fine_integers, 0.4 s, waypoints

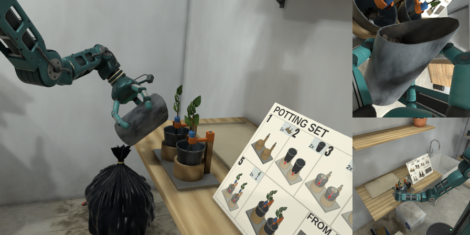R 550 28 1031, -10 -84 -53, -86 -19 47, 103, tips 0 -74 150, 46 27 153, -44 26 153. Base. Camera -69 -717 1367, 68 66 -32, 71 -70 7
54997,2791,103120,18505,-11385,4994,10260,0,-7391,15018,4637,2677,15270,-4447,2567,15279,0,0,0

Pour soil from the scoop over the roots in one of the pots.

54948,2837,103283,18543,-11415,4985,8744,0,-4628,15131,3267,1866,15071,-3285,1861,15078,-1,0,2
